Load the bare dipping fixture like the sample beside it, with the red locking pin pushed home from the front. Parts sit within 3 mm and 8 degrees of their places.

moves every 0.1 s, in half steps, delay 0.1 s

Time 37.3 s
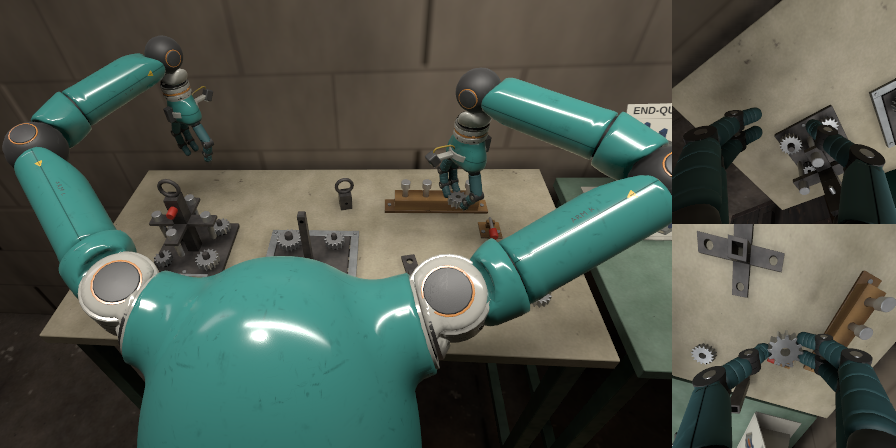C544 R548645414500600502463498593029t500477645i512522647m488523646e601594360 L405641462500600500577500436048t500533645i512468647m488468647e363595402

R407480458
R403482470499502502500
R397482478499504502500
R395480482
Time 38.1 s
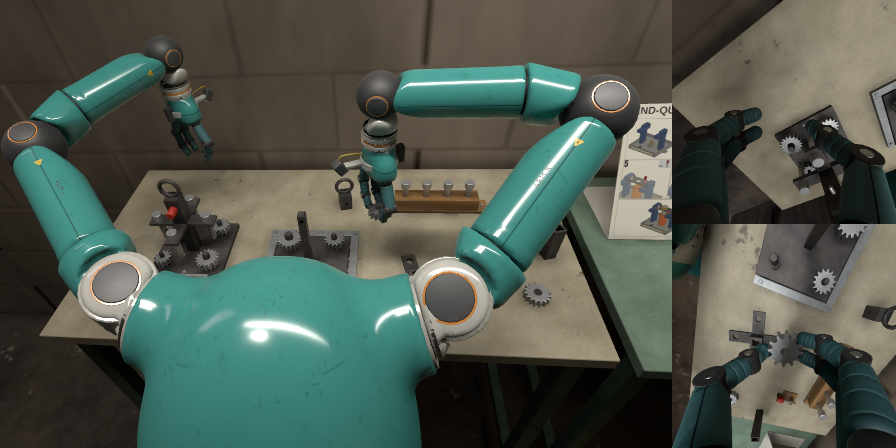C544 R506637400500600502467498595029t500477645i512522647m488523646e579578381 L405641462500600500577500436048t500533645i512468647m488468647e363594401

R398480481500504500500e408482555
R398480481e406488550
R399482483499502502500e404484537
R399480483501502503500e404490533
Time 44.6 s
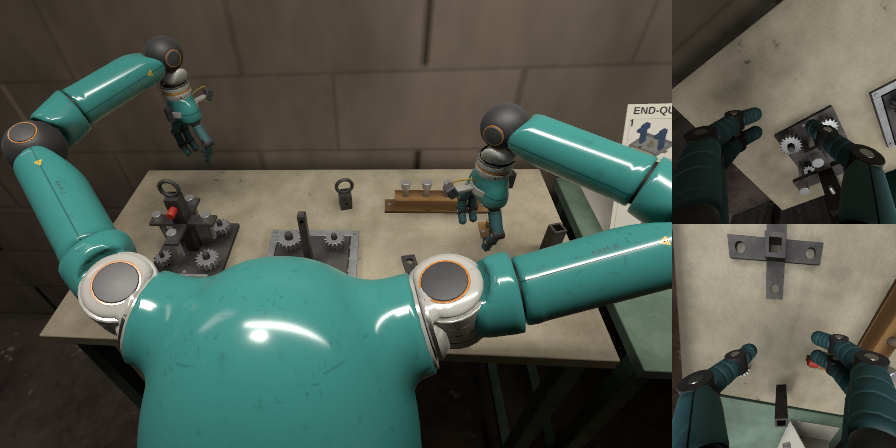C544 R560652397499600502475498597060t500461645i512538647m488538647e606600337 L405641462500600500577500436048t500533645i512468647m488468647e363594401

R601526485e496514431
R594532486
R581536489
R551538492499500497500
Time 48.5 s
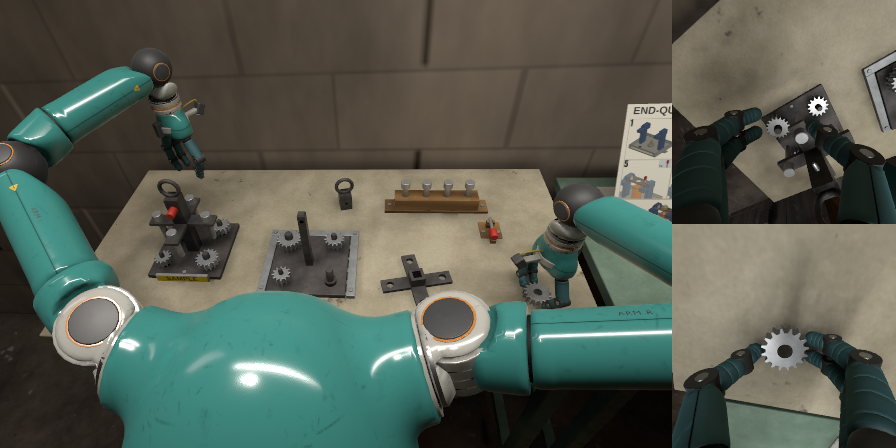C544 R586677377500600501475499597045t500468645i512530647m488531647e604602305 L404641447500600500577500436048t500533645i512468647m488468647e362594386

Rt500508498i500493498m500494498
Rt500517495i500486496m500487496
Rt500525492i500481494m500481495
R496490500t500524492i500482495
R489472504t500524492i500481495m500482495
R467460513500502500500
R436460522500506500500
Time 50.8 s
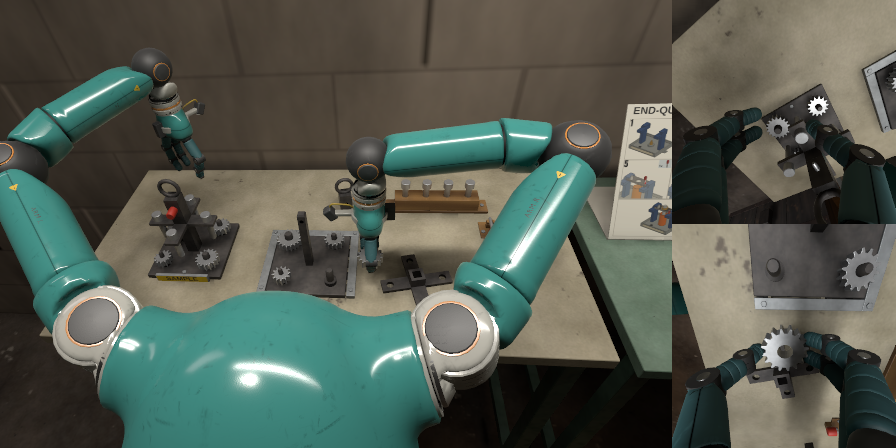C544 R501659390500600501502499600042t500470645i512529646m488529646e575594380 L404641447500600500577500436048t500533645i512468647m488468647e362594386

R419504493500504500500e423492542
R446512496502504501500
R474514498
hold
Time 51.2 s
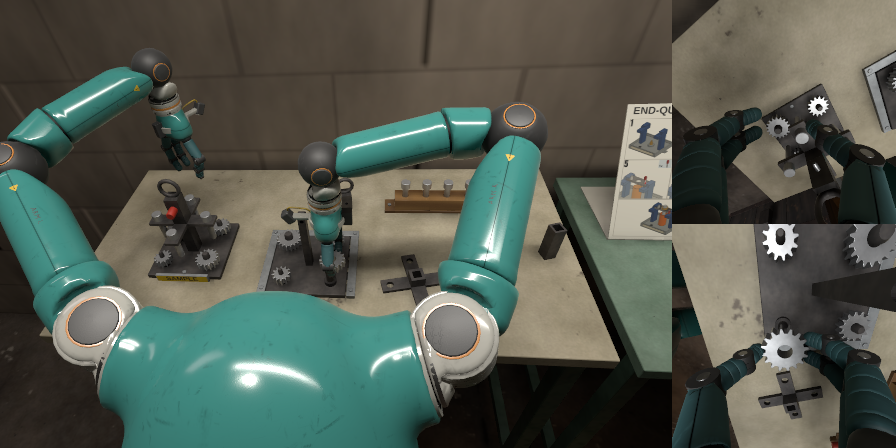C544 R484660389501600501506499600042t500470645i512529646m488529646e558592389 L404641447500600500577500436048t500533645i512468647m488468647e362594386

hold
hold
R500500500
R500502500
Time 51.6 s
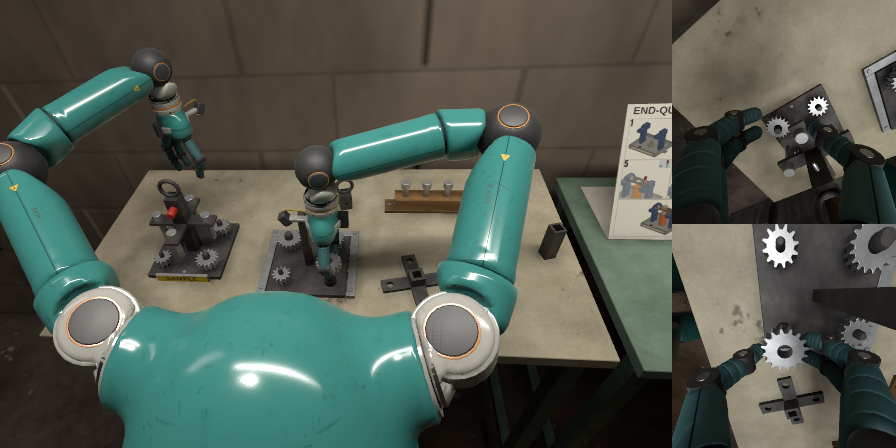C544 R483661389500600501506499600042t500470645i512529646m488529646e557592390 L404641447500600500577500436048t500533645i512468647m488468647e362594386

R498508499498498499500
R498514499497498496500
R500514500
R500512500
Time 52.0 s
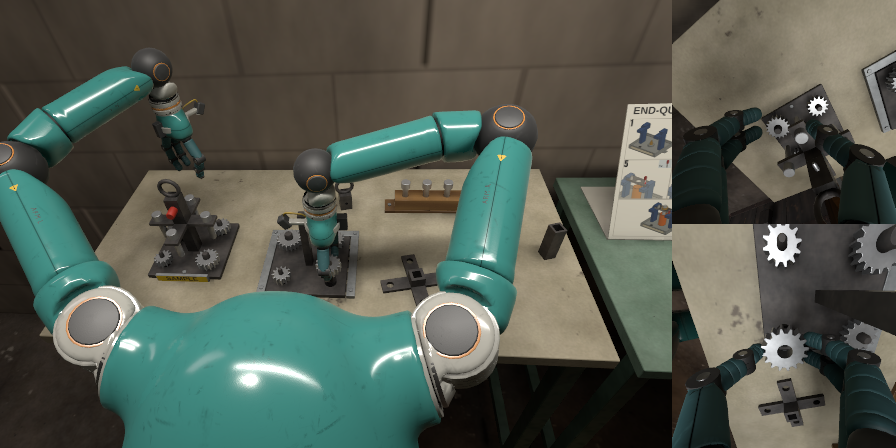C544 R483663389501600500505500600042t500470645i512529646m488529646e556594391 L404641447500600500577500436048t500533645i512468647m488468647e362594386

R500512500
R500514500
R500518500
R500520500
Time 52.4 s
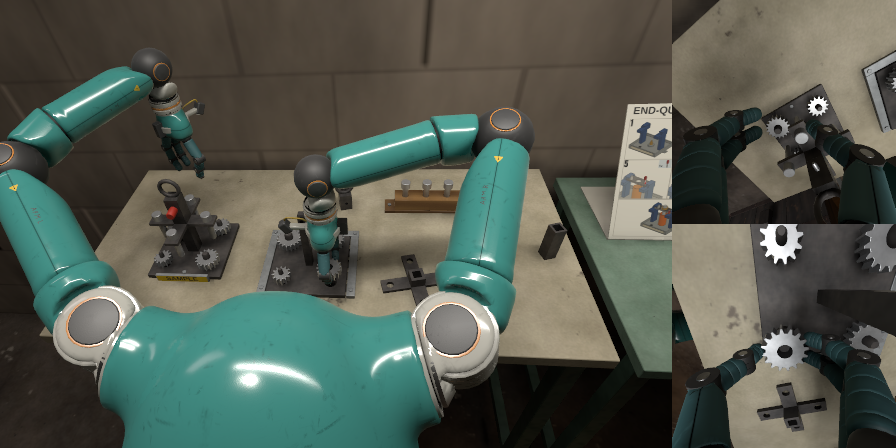C544 R483666389501600500505500600042t500470645i512529646m488529646e556595392 L404641447500600500577500436048t500533645i512468647m488468647e362594386

R500522500
R500520500
R500516500
R500510500
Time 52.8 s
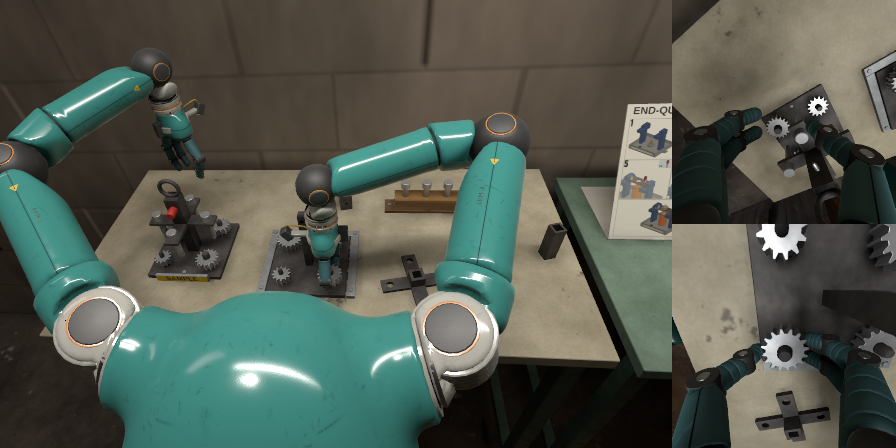C544 R483671389501600500505500600042t500470645i512529646m488529646e555598393 L404641447500600500577500436048t500533645i512468647m488468647e362594386

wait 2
Rt500512497i500491498m500491498
R500500500t500501500i500499500m500499500
Rt500499500i500501500m500501500
Rt500498500i500503500m500503500
Rt500497500i500504500m500504500
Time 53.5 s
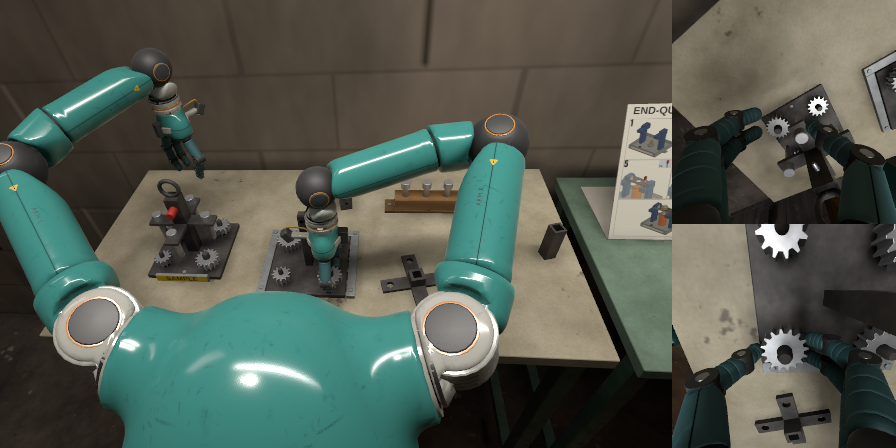C544 R483672389501600500505500600045t500468645i512530646m488530646e555598393 L404641447500600500577500436048t500533645i512468647m488468647e362594386

R500496500t500496500i500504500m500504500
R500480500
R506462501i500502500
R535458506i500502500
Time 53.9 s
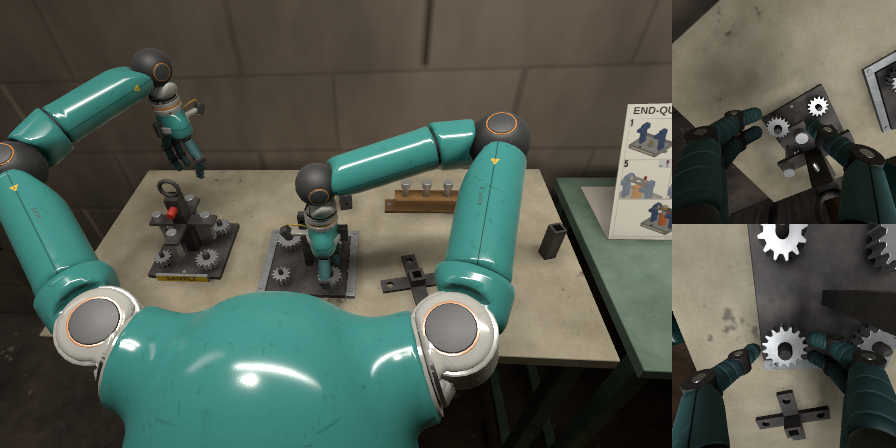C544 R483669389501600500505500600053t500465645i512534646m488534646e556598393 L404641447500600500577500436048t500533645i512468647m488468647e362594386

R566464510500498500500t500499500e571482459
R590472511500496500500m500501500e587488445
R599476511500494500500
R601480512500494500500
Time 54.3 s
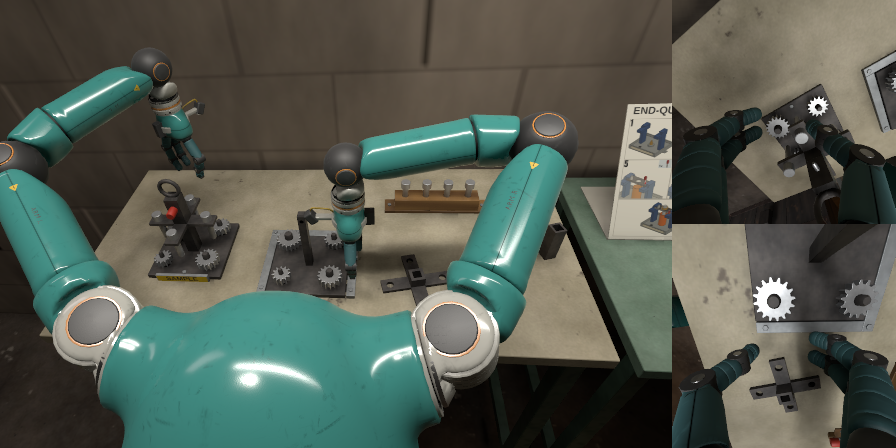C544 R498662391501600501503499600054t500464645i512535646m488535646e569594384 L404641447500600500577500436048t500533645i512468647m488468647e362594386

R600480514501494498500
R600482514501494498500
R600484514500492500500
R600484514500492500500
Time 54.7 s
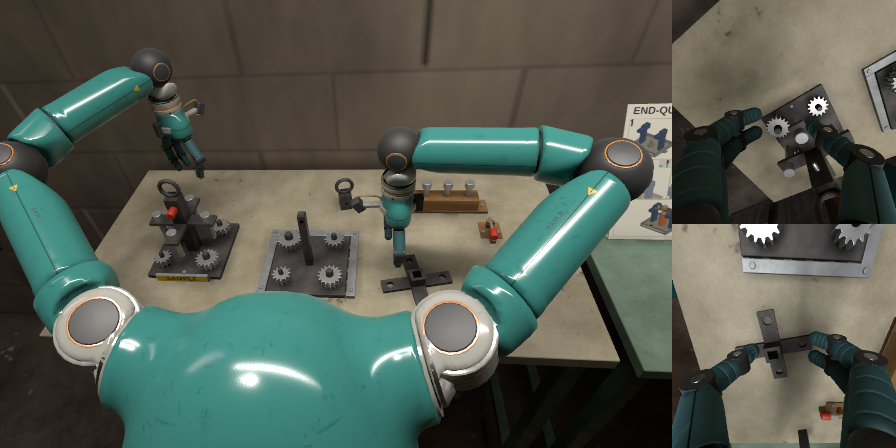C544 R520657394501600501498499600055t500464645i512535646m488535646e587596368 L404641447500600500577500436048t500533645i512468647m488468647e362594386

R601482512501492498500e549506419
R601482512501492498500e539502421
R600484514500492500500
R602486515500494500500
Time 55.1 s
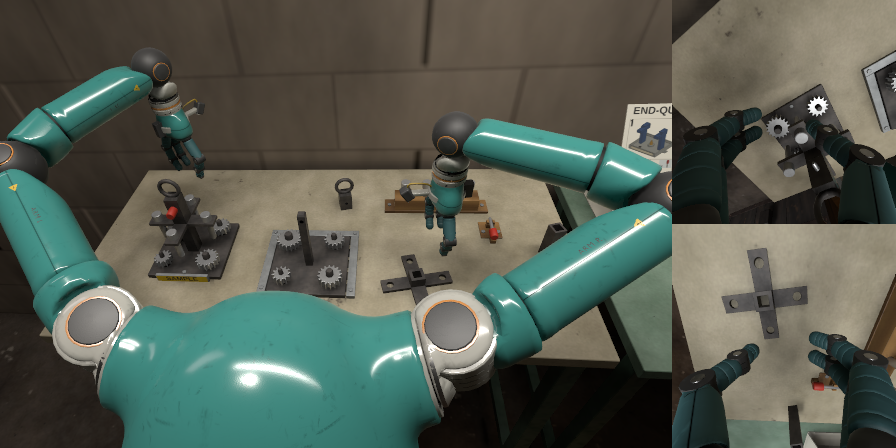C544 R542654397500600501492499600055t500464645i512535646m488535646e599598351 L404641447500600500577500436048t500533645i512468647m488468647e362594386

R602484515501494498500
R601484512501492498500
R601484512501492498500
R600486514501492498500
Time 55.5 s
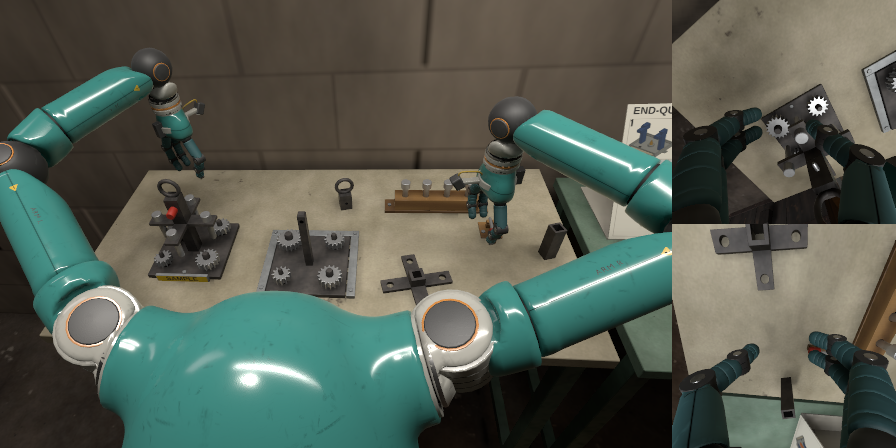C544 R564650400500600502487498599055t500464645i512535646m488535646e603600337 L404641447500600500577500436048t500533645i512468647m488468647e362594386

R600486514502494501500
R602488515500494500500
R600490514501494498500
R594492513501494498500
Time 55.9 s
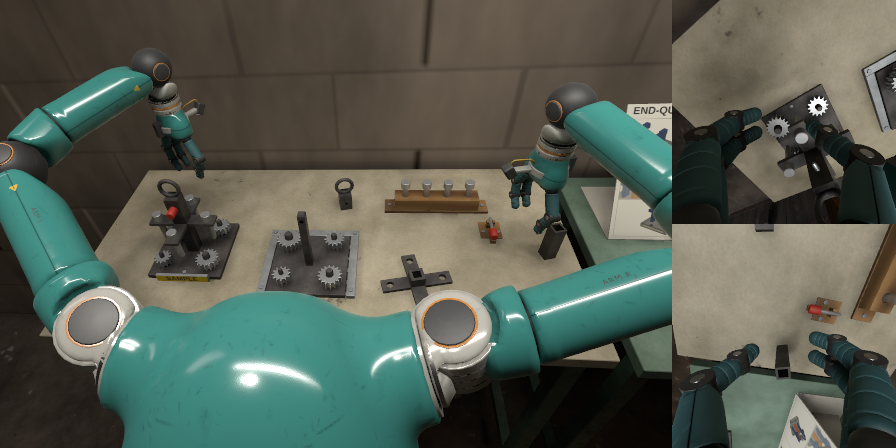C544 R586647403499600502482498598055t500464645i512535646m488535646e605601331 L404641447500600500577500436048t500533645i512468647m488468647e362594386

R584498510501496498500
R555512507
R525524503
R506518501
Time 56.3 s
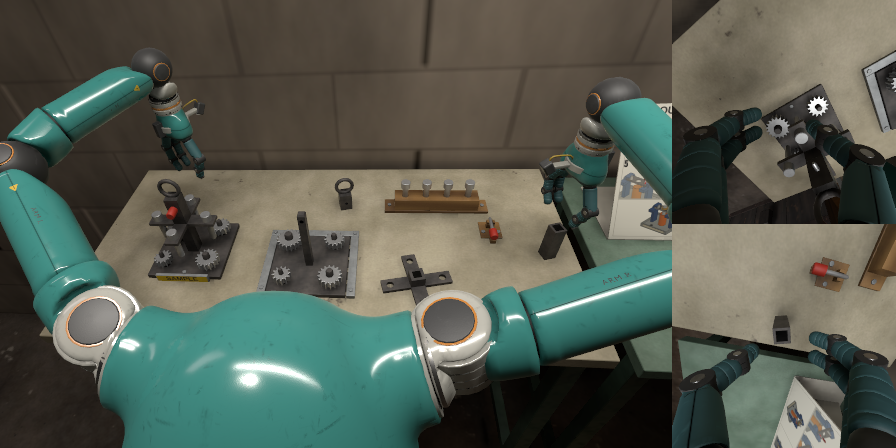C544 R600649405499600502480498598055t500464645i512535646m488535646e605601330 L404641447500600500577500436048t500533645i512468647m488468647e362594386

R500506500
hold
hold
R498516499500498500500t500505500i500495500m500496500
R497532496
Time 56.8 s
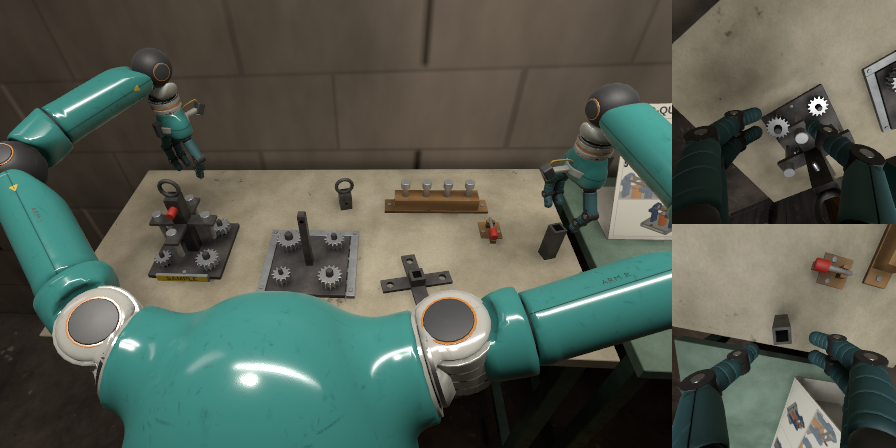C544 R601650405500600502480498598055t500464645i512535646m488535646e605601329 L404641447500600500577500436048t500533645i512468647m488468647e362594386

R497540496m500496500
R499540497t500505500i500495500m500496500
R498534499t500504500i500496500m500496500
R500524500t500501500i500499500m500500501
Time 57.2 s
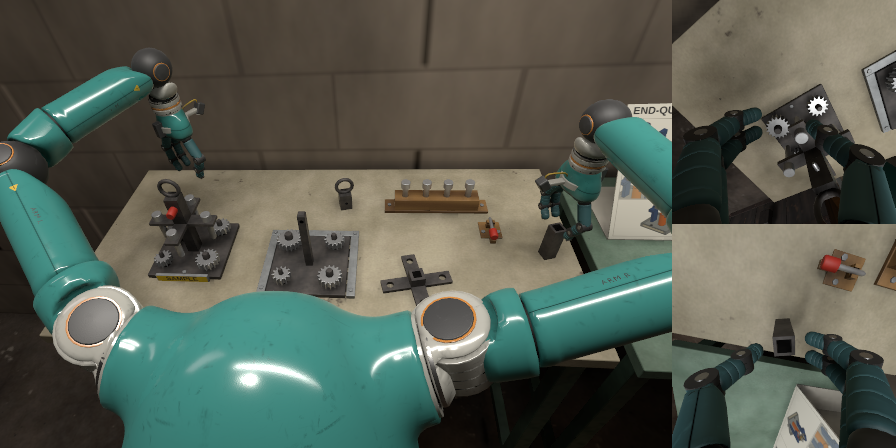C544 R600658404500600502479498598045t500469645i512530646m488531646e605602328 L404641447500600500577500436048t500533645i512468647m488468647e362594386

R500514500t500505499i500496499m500496500
Rt500501500i500499500m500498500
Rt500504499i500497499m500496499
Rt500499500i500501500m500499500
